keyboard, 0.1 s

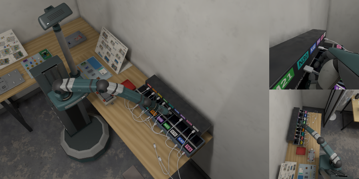R 229 1587 893, 48 77 43, 67 -1 -74, 11, tips 17 29 107, 17 66 108, 6 44 71. Base. Camera 1703, -2 82 57, 100 3 0

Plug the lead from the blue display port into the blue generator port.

> w1 thumb 0 -3 0 index 0 2 0
